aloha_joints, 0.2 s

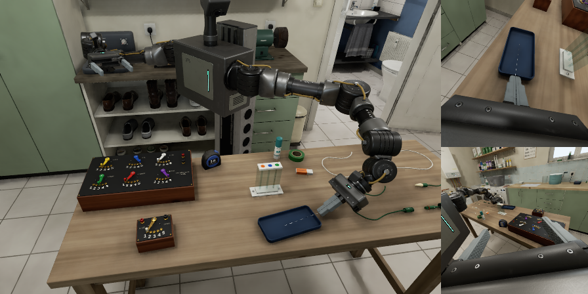R joints 75 47 -42 119 -46 27 -94, 459 -90 308, -2 98 -19, 99 4 12, 110. L joints 89 120 -100 79 -49 48 -140, 243 736 28, 73 -33 -60, -42 -91 0, 0. Torso joints 597. Camera 852 917 671, -56 -59 -59, -73 68 0
[1.548, 2.086, -1.738, 1.384, -0.848, 0.843, -2.446, 0.00, 1.307, 0.824, -0.727, 2.073, -0.802, 0.480, -1.645, 1.00, 0.597]

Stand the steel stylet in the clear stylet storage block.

[1.517, 2.091, -1.689, 1.393, -0.864, 0.850, -2.435, 0.00, 1.307, 0.825, -0.727, 2.073, -0.802, 0.480, -1.645, 1.00, 0.597]
